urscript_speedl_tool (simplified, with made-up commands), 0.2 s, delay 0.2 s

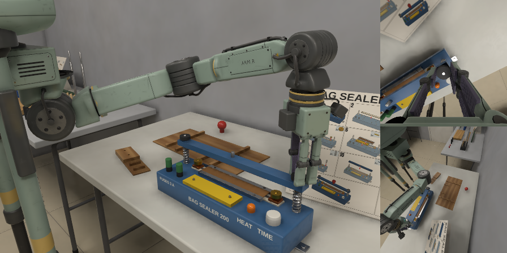R 215 308 561, 0 100 0, 19 0 -98, 30. Base. Camera 462, -1 33 94, 100 4 0

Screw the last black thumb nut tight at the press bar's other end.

speedl(in_tool([0.000, 0.000, 0.000, 0.00, 0.02, 0.00]), a=5)
rq_move(160)
set_base([0.000, 0.000, 0.00])
